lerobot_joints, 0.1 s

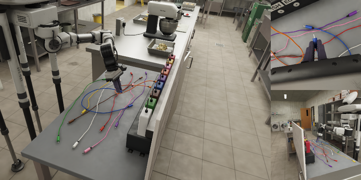R joints -63 86 84 131 107 88 -61, 677 -21 112, 35 -3 -94, -12 -99 -1, 10. Torso joints 667. Base. Camera 1002 -885 717, -22 81 -55, 95 31 9
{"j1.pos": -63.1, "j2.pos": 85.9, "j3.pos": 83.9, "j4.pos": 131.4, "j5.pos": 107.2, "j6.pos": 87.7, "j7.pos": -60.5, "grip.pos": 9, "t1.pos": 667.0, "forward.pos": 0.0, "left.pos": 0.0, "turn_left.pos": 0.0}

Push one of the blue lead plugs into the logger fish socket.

{"j1.pos": -63.1, "j2.pos": 84.0, "j3.pos": 88.6, "j4.pos": 124.6, "j5.pos": 112.7, "j6.pos": 84.9, "j7.pos": -60.0, "grip.pos": 0, "t1.pos": 667.0, "forward.pos": 0.0, "left.pos": -0.1, "turn_left.pos": 0.0}
